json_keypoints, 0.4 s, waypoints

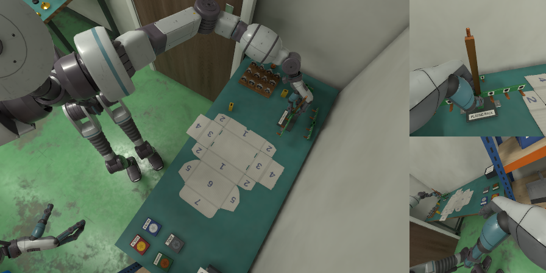R 370 -247 176, -60 67 -44, 80 55 -24, 119, tips 21 -14 152, 30 130 154, 6 130 155. L 404 891 98, 26 -34 -90, -81 -59 -1, 3, tips 22 -41 153, 24 -74 155, 9 -56 78. Base. Camera 656 248 1183, -30 16 -94, 47 88 0
{"right": {"points": [441.3, -326.7, 229.7, 314.1, -285.0, 193.2, 424.9, -208.1, 159.8], "thumb": [21.3, -13.6, 151.9], "index": [29.9, 129.6, 153.6], "middle": [5.8, 130.3, 154.5]}, "left": {"points": [372.2, 931.9, 206.2, 394.4, 884.4, 97.6, 413.2, 898.3, 97.9], "thumb": [21.6, -41.2, 152.9], "index": [24.0, -74.0, 155.1], "middle": [8.6, -55.9, 78.3]}, "base": [0.0, 0.0, 0.000]}

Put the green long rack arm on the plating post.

{"right": {"points": [441.5, -326.8, 229.7, 314.4, -285.1, 193.3, 425.2, -208.1, 159.8], "thumb": [21.2, -13.5, 151.9], "index": [30.0, 129.5, 153.6], "middle": [5.7, 130.2, 154.5]}, "left": {"points": [372.3, 931.7, 205.1, 393.0, 883.4, 96.4, 414.6, 899.2, 96.7], "thumb": [22.4, -38.0, 153.0], "index": [23.9, -77.0, 155.1], "middle": [8.6, -55.9, 78.2]}, "base": [-0.1, 0.1, 0.000]}
